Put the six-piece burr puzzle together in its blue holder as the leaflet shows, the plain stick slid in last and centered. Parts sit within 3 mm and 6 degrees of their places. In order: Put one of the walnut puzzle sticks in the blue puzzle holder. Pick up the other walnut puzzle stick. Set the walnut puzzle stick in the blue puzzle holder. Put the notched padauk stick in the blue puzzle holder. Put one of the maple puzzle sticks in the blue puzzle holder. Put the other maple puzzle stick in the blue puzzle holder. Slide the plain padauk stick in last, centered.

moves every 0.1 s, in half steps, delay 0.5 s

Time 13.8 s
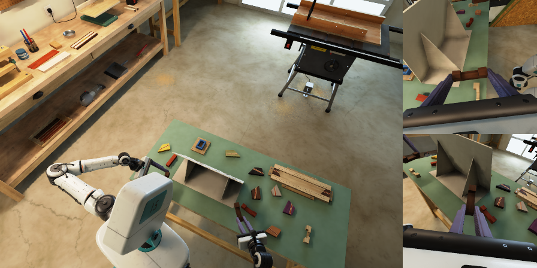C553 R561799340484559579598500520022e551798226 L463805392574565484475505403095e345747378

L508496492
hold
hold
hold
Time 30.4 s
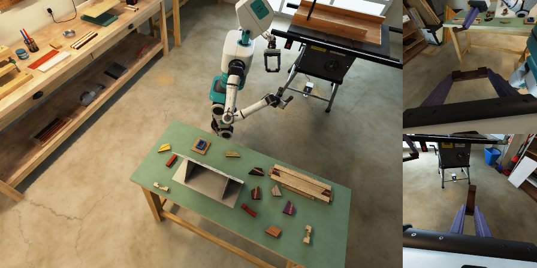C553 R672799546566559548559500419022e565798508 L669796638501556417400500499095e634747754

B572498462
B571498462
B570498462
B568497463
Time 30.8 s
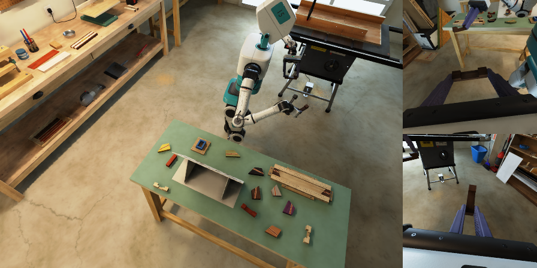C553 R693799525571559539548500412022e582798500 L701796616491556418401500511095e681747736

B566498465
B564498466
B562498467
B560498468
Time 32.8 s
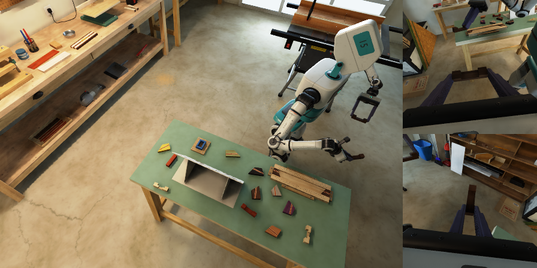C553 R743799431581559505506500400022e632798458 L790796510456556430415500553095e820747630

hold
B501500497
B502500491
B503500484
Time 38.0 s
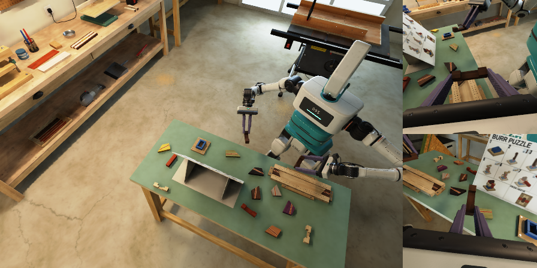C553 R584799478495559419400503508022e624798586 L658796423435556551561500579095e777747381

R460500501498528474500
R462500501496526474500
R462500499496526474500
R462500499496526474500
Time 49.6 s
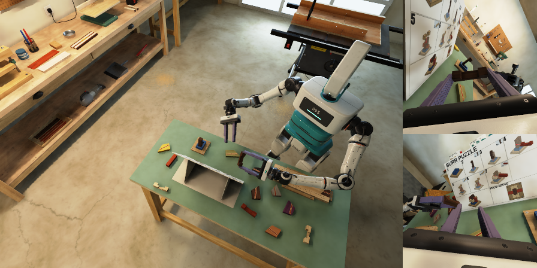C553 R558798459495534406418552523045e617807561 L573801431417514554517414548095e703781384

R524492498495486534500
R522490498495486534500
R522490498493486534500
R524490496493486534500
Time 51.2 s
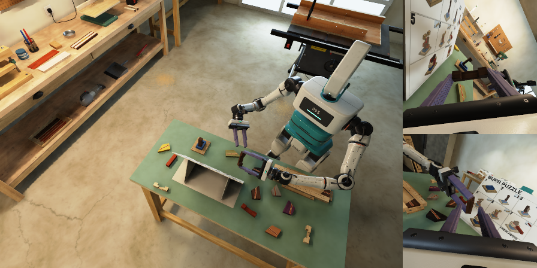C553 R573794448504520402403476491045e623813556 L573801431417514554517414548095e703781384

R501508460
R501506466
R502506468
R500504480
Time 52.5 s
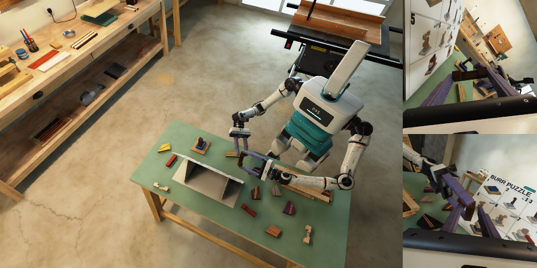C553 R574796434504520402403476491045e621813547 L573801431417514554517414548095e703781384

hold
R500500500500500500490
hold
hold
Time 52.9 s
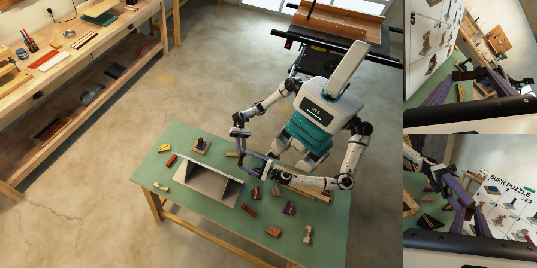C553 R574796434504520402404475491023e621813547 L573801431417514554517414548095e703781384

hold
hold
hold
hold
L500500500500500500523
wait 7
R478504524506506496500 L522496488
R457506549514512494500 L544494473498500500500
R443506565518514494500e479482534 L561494465494500500500e557478465
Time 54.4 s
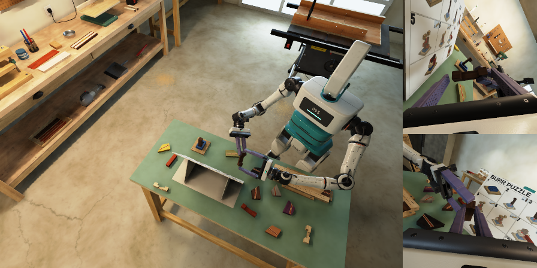C553 R574797434504520402404475491023e621813547 L573801431417514554517414548118e703781384

R433508573520516492500e477478534 L569496465490500500500
R429510579520518490500e475474538 L579500465480502500500
R427508581520522490500e475470540 L586504469470504498500
R427508581520524490500e475470536 L586506469466504499500
R425508581520524488500e476470532 L582506471464504499500
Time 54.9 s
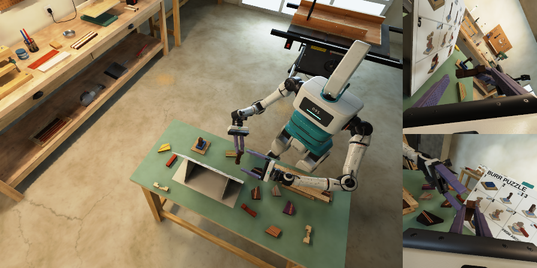C553 R568797441499527404403478495023e618810552 L579801428417515554517415550118e711778379

R425508581518524488500e476468528 L580508469464504499500
R427506583518526488500e478468528 L577504467464504499500
R427508583516528488500e480470524 L577504463464504499500
R427510579514528488500e480470520 L577502461464504499500
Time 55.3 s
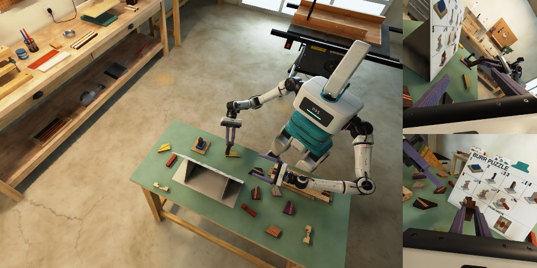C553 R552799458488541410401486507023e613804561 L597801420417524551517425564118e727768372

R429514569512526488500e480472510 L577500459462504499500
R435518555510524488500e480476500 L577498457462504497500
R450522531508518492500 L577496455464504497500
R466520509506512496500 L575494453464504499500
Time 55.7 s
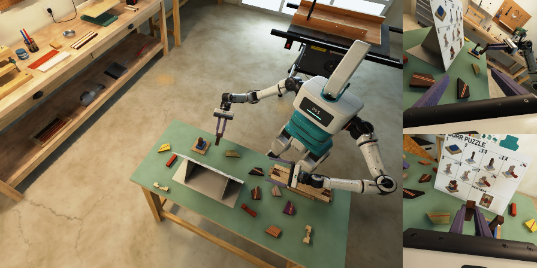C553 R536801476476554420403493524023e608797566 L615802413418538544518445581118e743755369

R484512498 L571492453466504499500
R496504498 L565490455470504498500
L555490461474502498500
L544494469478502498500
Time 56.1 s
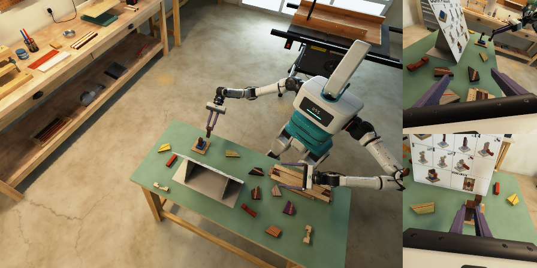C553 R521804490468563429409500541023e604792567 L632802404420549533520469593118e760746373

L524496482488502498500
hold
hold
hold
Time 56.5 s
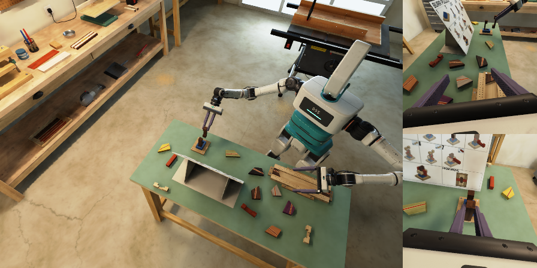C553 R518807490466565432410500544023e603792566 L647800394420556522522493597118e776747381

R490504478
R479510458
R477514454
R481514464500500502500
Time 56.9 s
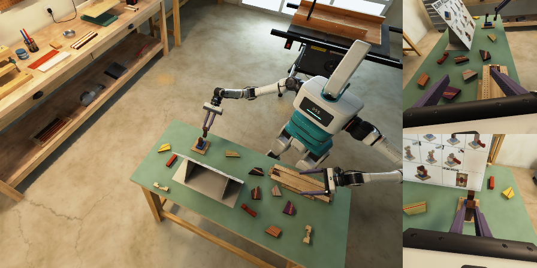C553 R518807490466565432410500544023e603792566 L651799391421559518523500597118e779748383

R490510478500500502500
R494508490
R496504494
R498502496
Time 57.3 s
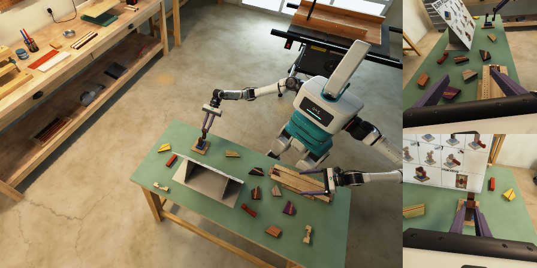C553 R515808484467565432410500544023e600791560 L651799391421559518522500597118e779748383

R500508498
R500516500
R500522500
R500522500
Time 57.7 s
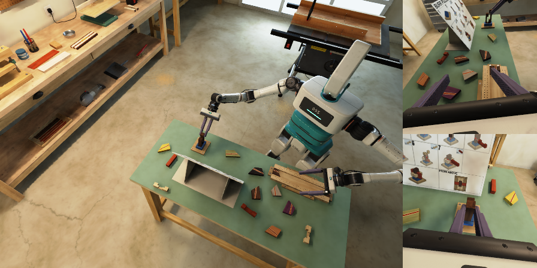C553 R513810480466565432410499544023e600791557 L651799391421559518523500597118e779748383

R500518502
R500512502
hold
hold
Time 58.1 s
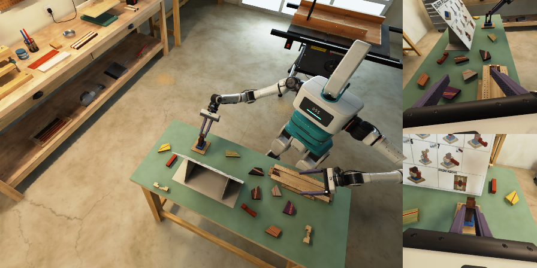C553 R513813480466565432410500544023e600792557 L651799391421559518523500597118e779748383

hold
R500502502500500500523
hold
hold
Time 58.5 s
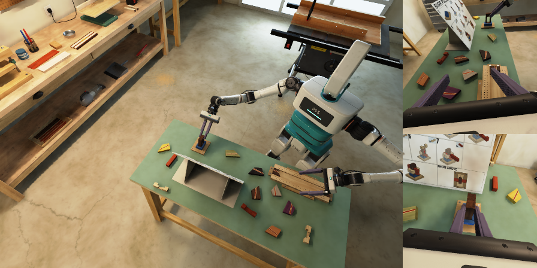C553 R513816480466564431410500544023e601793557 L651799391421559518523500597118e779748383

hold
hold
hold
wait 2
R510486514e504504510
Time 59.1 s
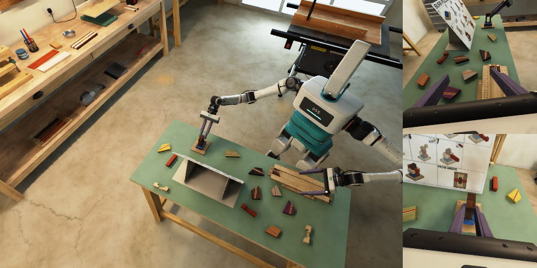C553 R513816480466564431410500544045e601793557 L651799391421559518523500597118e779748383

R522470528e510504526
R538464531500496500500e515504540
R556464525500492500500e519506544
R578470511498488500500
R598476496496484500500
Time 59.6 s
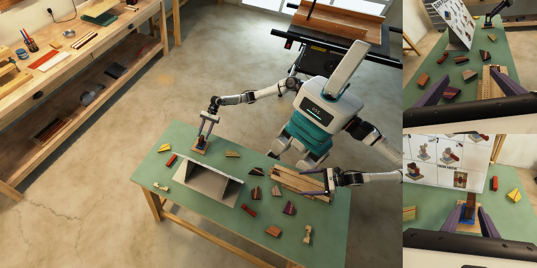C553 R514815481466564431410500544046e602793558 L651799391421559518523500597118e779748383

R608482488496482500500
R608486484496480498500
R610488482496480498500e536518521
R610486482496480500500e536520517
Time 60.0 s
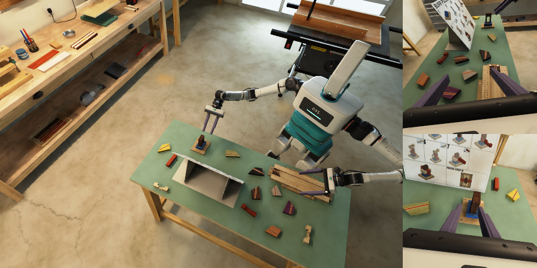C553 R526807486469564430408499540046e606795568 L651799391421559518523500597118e779748383

R610486482496480500500e534518517
R608488482496480498500
R602488482496480498500
R594488485496482498500
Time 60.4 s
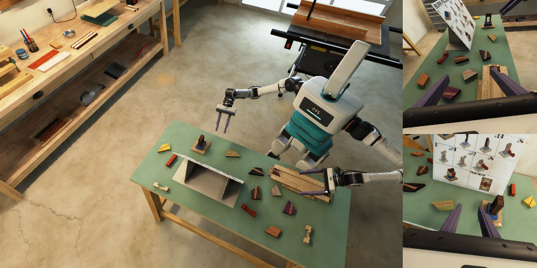C553 R549804484478562425404500527046e615799575 L651799391421559518523500597118e779748383

R578490487498486500500
R562492489498488500500
R536496493
hold
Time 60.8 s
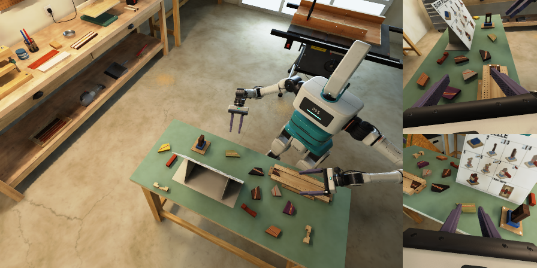C553 R572801480489560421401500514046e622802579 L651799391421559518523500597118e779748383

hold
R500500500
B500500499
B501500491
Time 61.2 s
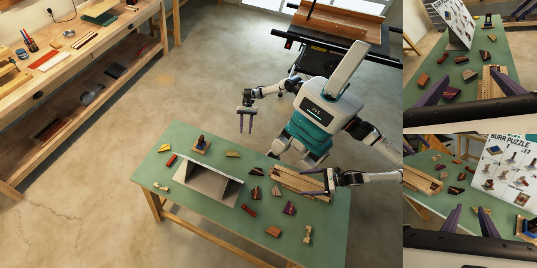C553 R585799478495559419400499506046e625803581 L651799391421559518523500597118e779748383

B503500477
R498502502 B506500460
B508500447
B509499438
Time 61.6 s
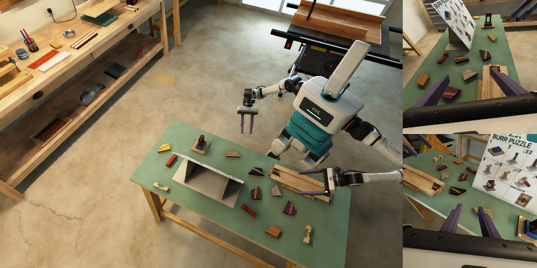C553 R585799478495559419400500506046e626803581 L651799391421559518523500597118e779748383

R500500502 L498500502 B510499433
L498500502 B510499433
R500500500 B509500437
B507500446
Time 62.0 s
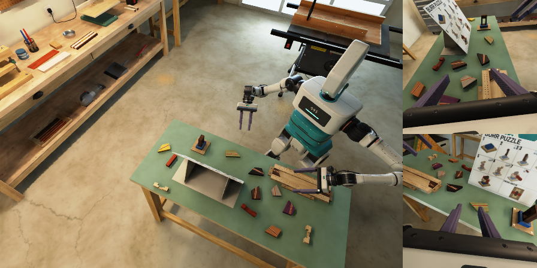C553 R582799491486559420401500517046e633803588 L637799396424559527533500594118e763748374

B506500459
B504500474
R500500498 L502500498
R500500496
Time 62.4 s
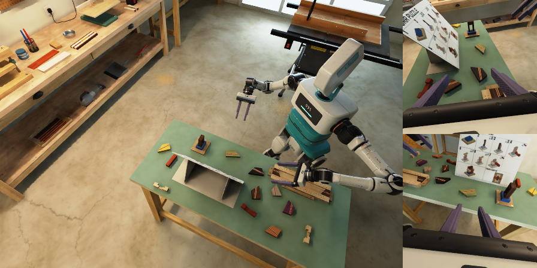C553 R578799514471559425407500536046e648803599 L614799411431559542551500586118e733748363

hold
L500500500
hold
hold
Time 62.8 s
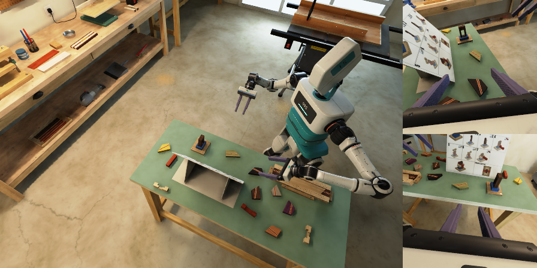C553 R578799524464559427410500544046e656803603 L605799418435559548559500581118e719748361

L500502496500500500460
L492512472496500496460
L483522444492498494460
L479530424488498492460
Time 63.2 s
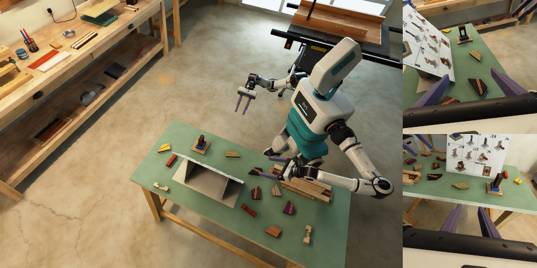C553 R578799524465559427410500544046e655803603 L605799418434559547558500581118e720748361

L479534414486498490460
L479534408488500490468
L480532402490500490500
L482530400492500490500
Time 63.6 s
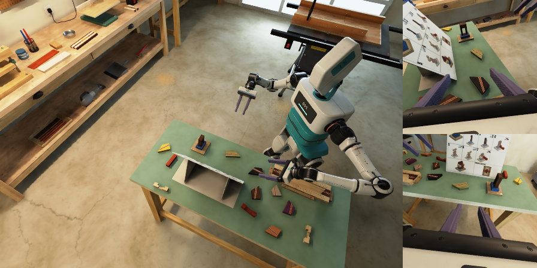C553 R578799524464559427410500544046e655803603 L604802412436562545558501581090e718748360

L486530400492502490500
L488528400496504492500
L492526402500504496500
L496524402504504500500
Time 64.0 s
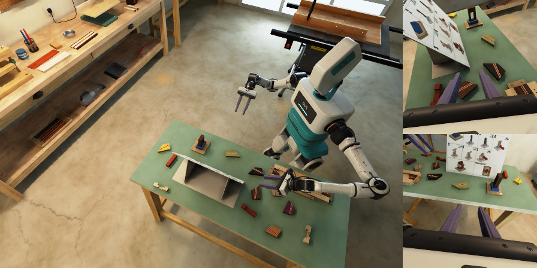C553 R578799524464559427410500544046e655803603 L599809392440570540558504581046e713747360

L501524404506504504500e456506499
L501528416508504508500
L495530434510504512500
L489532464508502510500
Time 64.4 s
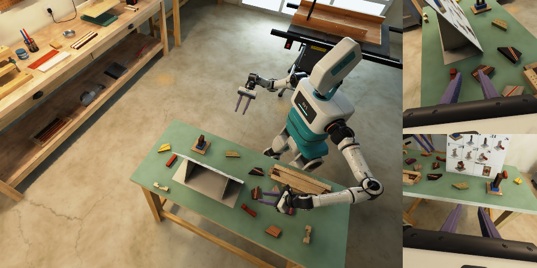C553 R578799524464559427410500544046e655803603 L597815370446574540561502579046e705747359

L486528488504500506500
L490516498
hold
L500500500498500500500
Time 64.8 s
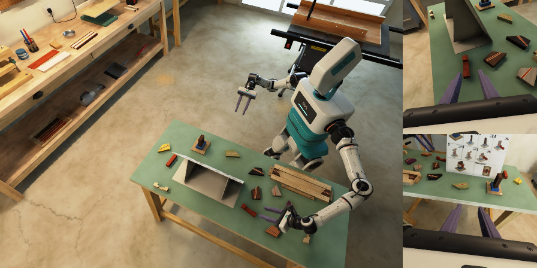C553 R578799524464559427410500544046e655804603 L596821352444567548564499577046e694751360

L500500500
L498504500
L490518510
L480530522
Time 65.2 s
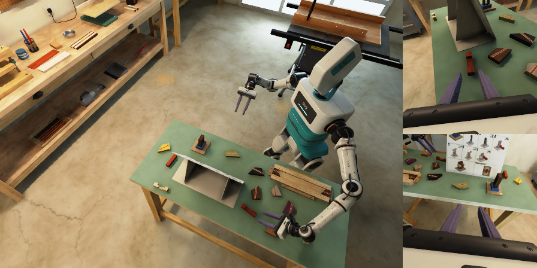C553 R578799524464559427410500544046e655803603 L594825351442565549564499577046e689754361

L478532524
L480526518
L482522516
L482520514
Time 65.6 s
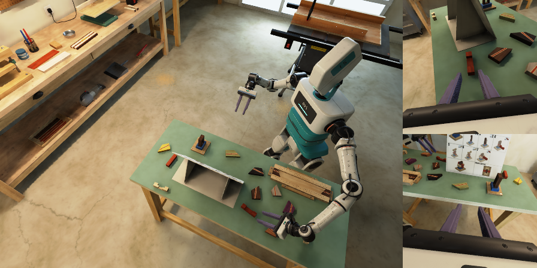C553 R578799524464559427410500544046e655803603 L594826352442565549564500577046e689755361

L488512510
hold
hold
hold
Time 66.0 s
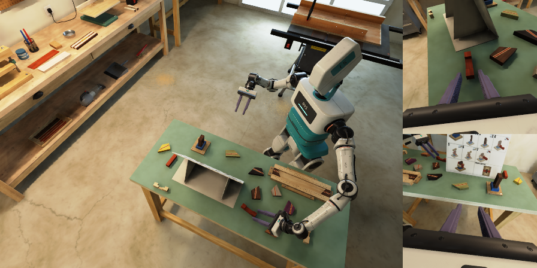C553 R578799524464559427410500544046e655803603 L589832356442565549564500577046e685757362

L500500498498500500470
hold
L500500500
hold
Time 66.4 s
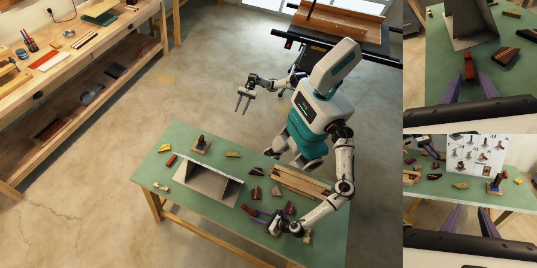C553 R578799524464559427410500544046e655803603 L588834358442565549564500577046e684758362

hold
hold
hold
hold
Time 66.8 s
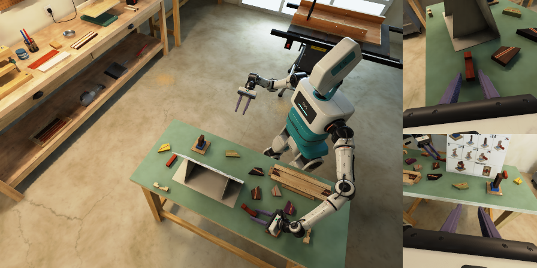C553 R578799524464559427410500544046e655804603 L588834358442566548564501577038e684758362

L504478502502500500490
L510454506502498502500
L524442514504494504500
L542442527506490506500
L563450539510484508500
L575458553512480508500
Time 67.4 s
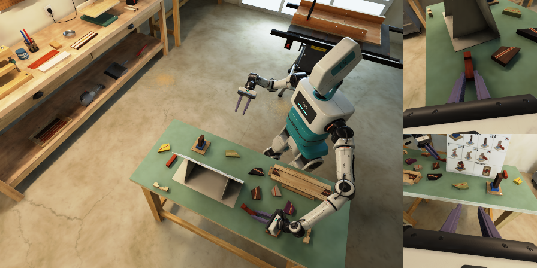C553 R578799524464559427410500544046e655804603 L588834358442566549564500576023e685757362

L577460565510480510500
L569460573508482508500
L553458583506486504500
L533456591500492500500e566486523
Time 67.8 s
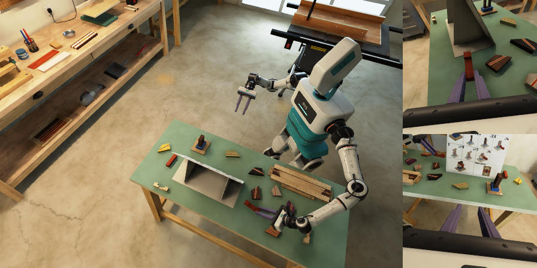C553 R578799524465559427410500544046e655804603 L595821362437562546559500581023e705751359

L505458596494496496500
L481464596492500494500
L463476595490504492500
L449482591490506492500
